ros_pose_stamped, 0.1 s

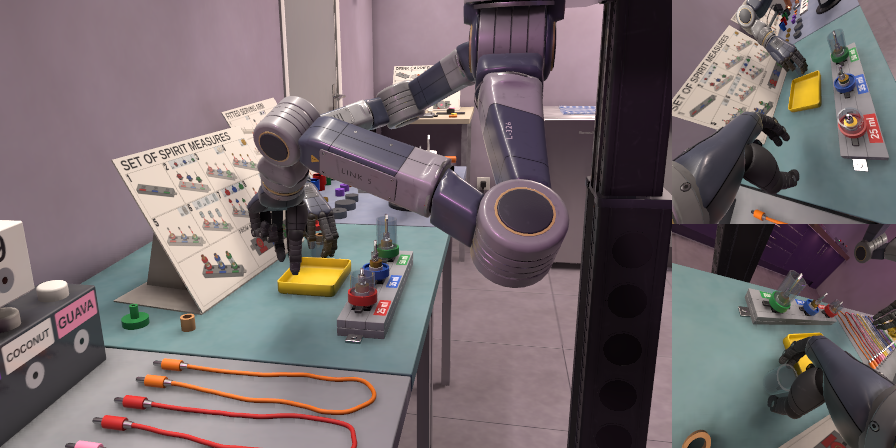R 451 -82 30, 0 0 -100, -70 71 0, 52, tips 15 13 124, 23 80 125, 6 80 125, -10 40 66, -21 39 60. L 393 271 133, 0 0 -100, -50 87 0, 46, tips 15 -16 124, 24 -77 125, 6 -77 125, -10 -40 66, -22 -39 60. Base. Camera 98 1115 447, 24 -93 -28, -97 -24 -4
right_pose: {position: {x: 0.4506, y: -0.0818, z: 0.0297}, orientation: {x: 0.381, y: -0.925, z: 0.000, w: 0.001}}
right_gripper: {position: 0.0516}
right_thumb: {thumb_x: 0.0150, thumb_y: 0.0134, thumb_z: 0.1244}
right_index: {index_x: 0.0233, index_y: 0.0798, index_z: 0.1253}
right_middle: {middle_x: 0.0063, middle_y: 0.0804, middle_z: 0.1253}
right_ring: {ring_x: -0.0098, ring_y: 0.0402, ring_z: 0.0660}
right_little: {little_x: -0.0214, little_y: 0.0393, little_z: 0.0598}
left_pose: {position: {x: 0.3926, y: 0.2706, z: 0.1327}, orientation: {x: -0.258, y: 0.966, z: -0.001, w: 0.001}}
left_gripper: {position: 0.0460}
left_thumb: {thumb_x: 0.0146, thumb_y: -0.0161, thumb_z: 0.1243}
left_index: {index_x: 0.0237, index_y: -0.0774, index_z: 0.1252}
left_middle: {middle_x: 0.0061, middle_y: -0.0769, middle_z: 0.1248}
left_ring: {ring_x: -0.0100, ring_y: -0.0400, ring_z: 0.0661}
left_little: {little_x: -0.0216, little_y: -0.0387, little_z: 0.0597}
base: {forward: 0.0000, left: 0.0000, turn_left: 0.000}

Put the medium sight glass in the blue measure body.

right_pose: {position: {x: 0.4506, y: -0.0818, z: 0.0303}, orientation: {x: 0.381, y: -0.925, z: 0.000, w: 0.000}}
right_gripper: {position: 0.0418}
right_thumb: {thumb_x: 0.0150, thumb_y: 0.0194, thumb_z: 0.1244}
right_index: {index_x: 0.0233, index_y: 0.0748, index_z: 0.1253}
right_middle: {middle_x: 0.0063, middle_y: 0.0754, middle_z: 0.1253}
right_ring: {ring_x: -0.0098, ring_y: 0.0401, ring_z: 0.0660}
right_little: {little_x: -0.0212, little_y: 0.0393, little_z: 0.0599}
left_pose: {position: {x: 0.3927, y: 0.2706, z: 0.1327}, orientation: {x: -0.258, y: 0.966, z: -0.001, w: 0.001}}
left_thumb: {thumb_x: 0.0147, thumb_y: -0.0162, thumb_z: 0.1243}
left_index: {index_x: 0.0237, index_y: -0.0775, index_z: 0.1252}
left_ring: {ring_x: -0.0101, ring_y: -0.0401, ring_z: 0.0654}
left_little: {little_x: -0.0213, little_y: -0.0387, little_z: 0.0598}
base: {forward: -0.0002, left: 0.0000, turn_left: 0.000}
